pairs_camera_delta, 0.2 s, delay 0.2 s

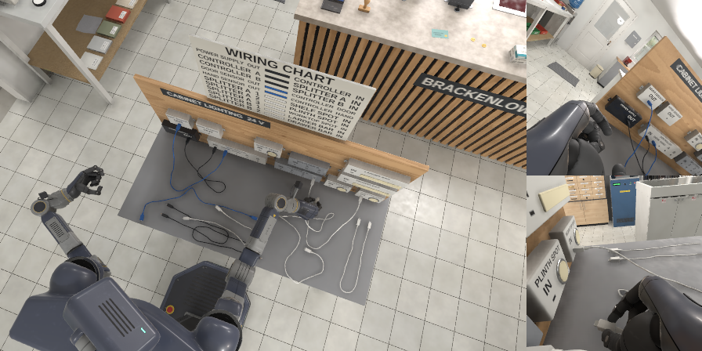R 227 114 1397, 41 -23 89, 77 61 -20, 1, tips 15 35 124, 16 59 125, 7 44 64, -10 41 57, -22 40 52. L -631 22 1277, 99 4 14, 1 95 -31, 25, tips 16 -19 107, 17 -74 108, 6 -44 74, -10 -40 66, -21 -39 60. Base. Camera 1402, 0 -31 -95

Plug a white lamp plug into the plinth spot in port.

R: position x=+24 y=+11 z=-41 rotation rx=-1.9 ry=-5.1 rz=-12.6 grip=-1 thumb thumb_x=+2 thumb_y=+16 thumb_z=-5 index index_x=+3 index_y=-16 index_z=-6 middle middle_x=+0 middle_y=+1 middle_z=-1 ring ring_x=-1 ring_y=+3 ring_z=-2 little little_x=+0 little_y=+1 little_z=-1 | L: position x=+0 y=+1 z=-1 thumb thumb_x=+0 thumb_y=+0 thumb_z=+0 index index_x=+0 index_y=+0 index_z=+0 middle middle_x=+0 middle_y=+0 middle_z=+0 ring ring_x=+0 ring_y=+0 ring_z=-1 little little_x=+0 little_y=+0 little_z=-1 | base forward=+0 left=+0 turn_left=+0.0
